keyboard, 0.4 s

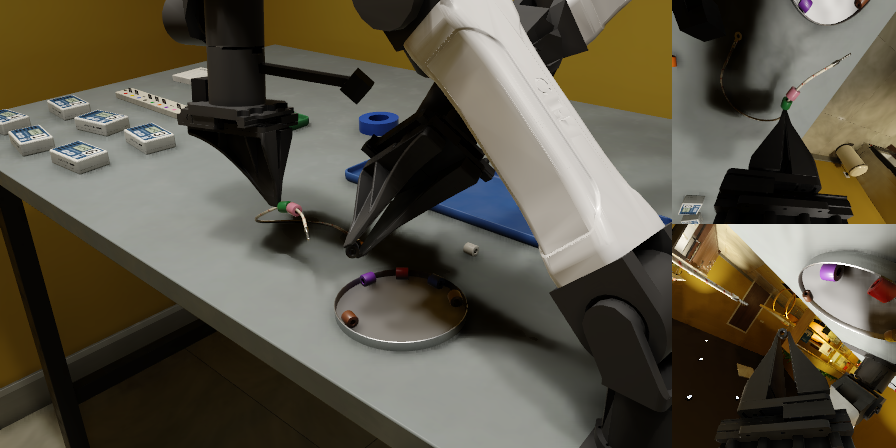R 6 282 531, -47 41 -78, 71 70 -6, 11. L -77 287 646, -6 99 -15, -53 -16 -84, 0. Camera 358, -2 45 89, 100 5 0

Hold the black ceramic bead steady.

R> a27 f3 w8 i6 q7 j23 x2
